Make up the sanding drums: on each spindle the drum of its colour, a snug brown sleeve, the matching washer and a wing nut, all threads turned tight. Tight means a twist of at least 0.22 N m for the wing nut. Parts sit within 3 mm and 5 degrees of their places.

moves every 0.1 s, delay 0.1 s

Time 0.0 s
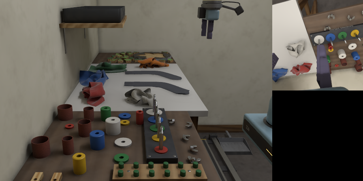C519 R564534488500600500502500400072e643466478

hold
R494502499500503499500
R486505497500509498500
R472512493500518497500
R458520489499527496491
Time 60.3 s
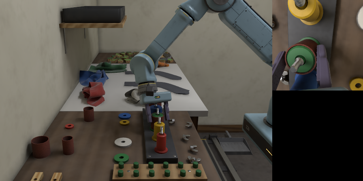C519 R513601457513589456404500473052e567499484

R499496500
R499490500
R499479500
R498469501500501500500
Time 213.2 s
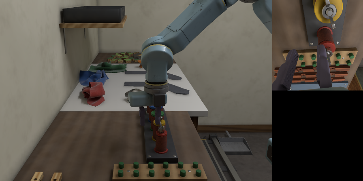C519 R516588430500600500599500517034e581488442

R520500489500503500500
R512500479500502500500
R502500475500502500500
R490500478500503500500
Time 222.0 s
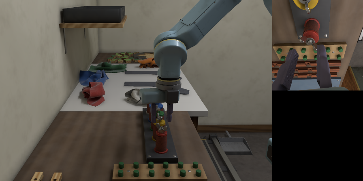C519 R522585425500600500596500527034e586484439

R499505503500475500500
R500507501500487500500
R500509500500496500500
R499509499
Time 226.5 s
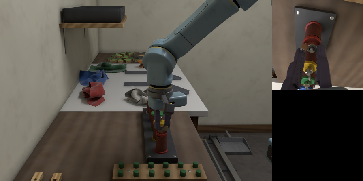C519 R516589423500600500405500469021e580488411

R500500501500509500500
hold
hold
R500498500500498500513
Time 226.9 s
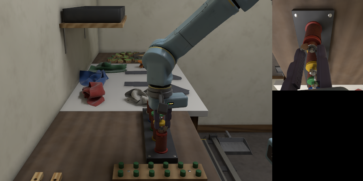C519 R516589424500600500403500477021e580488410

R500495500500497500500
R500491500500496500500
R499490500500496500500
R498491500500497500500
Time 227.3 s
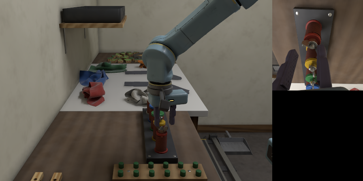C519 R516586424500600500404500472034e581487411

R498494499500498500500
R499497499
hold
hold
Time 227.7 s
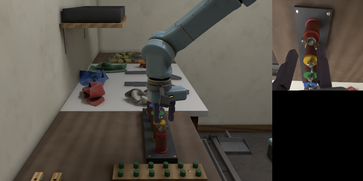C519 R515584423500600500405500470034e582487411

R500500499500492500500
R501500498500482500500
R502500498500473500500
R502500497500465500500
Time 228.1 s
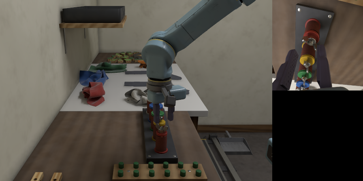C519 R516585423500600499415500448034e582486413

R502500497501461500500
R503500497501460500500
R504500497500461500500
R505500498500461500500
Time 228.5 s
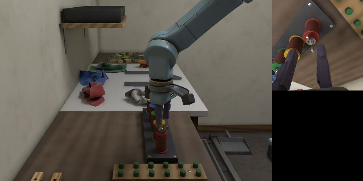C519 R517585421500600500459500409034e583485418

R505500499500461500500
R504500499500461500500
R504500500500461500500
R505500501500460500500
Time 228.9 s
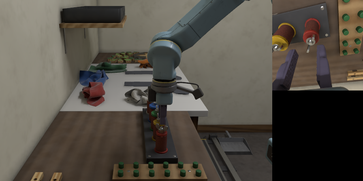C519 R519585421500600500517500402034e584484423

R505500502500461500500
R504500502500461500500
R503500503500461500500
R503500504500461500500
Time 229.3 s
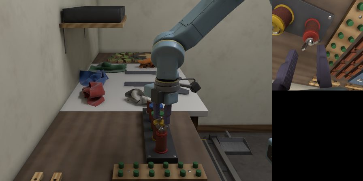C519 R521585422500600500564500423034e585483427

R503500504500461500500
R502500504500461500500
R501500504500461500500
R501500504500461500500
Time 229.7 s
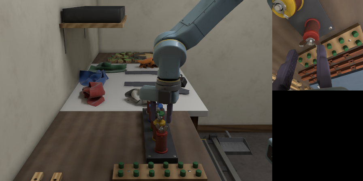C519 R522584424500600500596500473034e586483432

R500500505500461500500
R499500505500460500500
R499500504500461500500
R499501504500463500500
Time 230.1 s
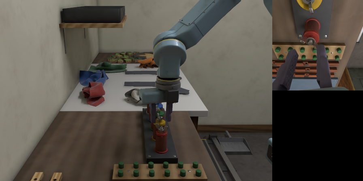C519 R521584425500600500595500532034e586484438

R498503503500470500500
R498505502500480500500
R500508501500490500500
R500510500
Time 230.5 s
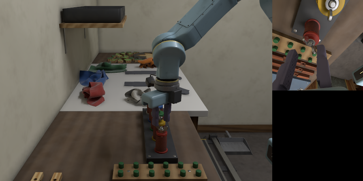C519 R521586427499600500575500566034e585485443

R500509500
R500506500500500500500
hold
hold
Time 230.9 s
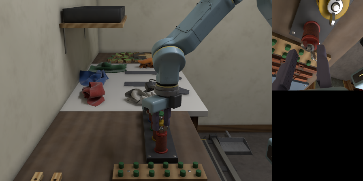C519 R521589427500600500575500567034e583486443

R500500500
hold
R500500500500501500500
R501500497500504500500
R501500494500510500500
R500500494500521500500
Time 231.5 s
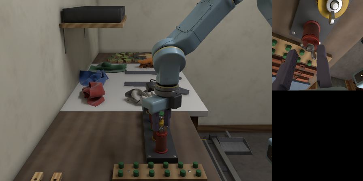C519 R521589426500600500578500563034e583486443

R500500497500529500500
R500500500500529500500
R500500501500525500487
R499500500500520500500
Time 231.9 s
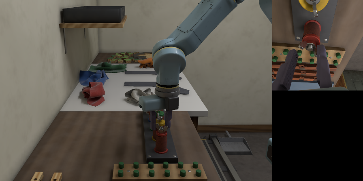C519 R521589425500600500597500524034e583486438

R499500499500516500500
R500500498500519500500
R499500497500525500500
R499500496500528501500
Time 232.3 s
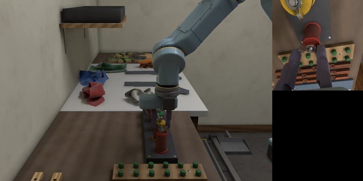C519 R521589424500600500600500492025e583485435

R499500497500528501494
R499500497500528500500
R500500501500493500500
hold
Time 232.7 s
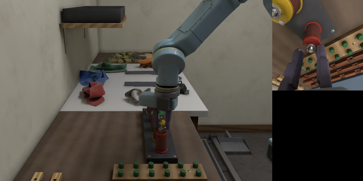C519 R521589424500600500596500472021e583485433

R501500501500493500490
R501500500500500500505
hold
R500500500500500500500
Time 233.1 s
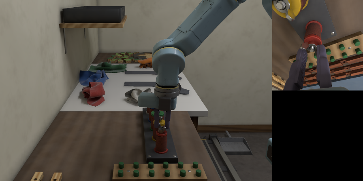C519 R521589424499600500598501478024e583485434

R499500500500499500495
hold
R500500500500500500494
R500500500500500500509
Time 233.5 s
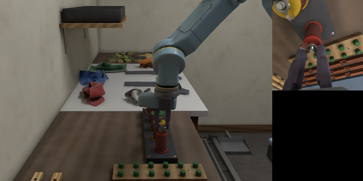C519 R521589424499600500598501479019e583485434

R501500500500496499500
R502499500500492499500
R503496500500494499500
R504490500500498499540
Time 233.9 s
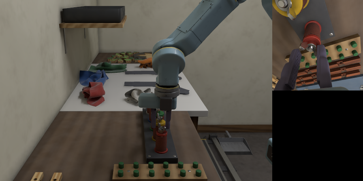C519 R521589424501600500599499486029e583485435

R507477500500500500540
R510463500500500500537
R512453500
R512451500
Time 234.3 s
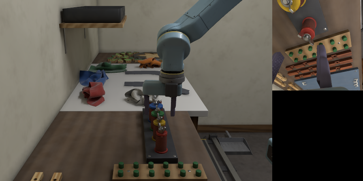C519 R525574424501600500599499487072e593478434

R510461500
R507476500
R503489500
R501496500
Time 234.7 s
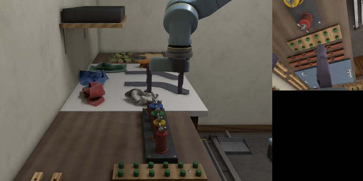C519 R529562424501600500599499487072e602474432

hold
hold
hold
hold
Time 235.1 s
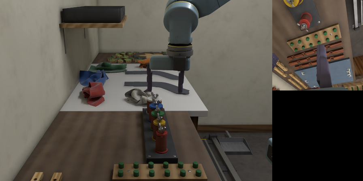C519 R528562424501600500599499487072e601474432

hold
hold
hold
hold
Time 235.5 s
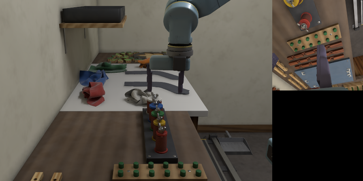C519 R528562424501600500599499487072e601474432

hold
hold
hold
hold
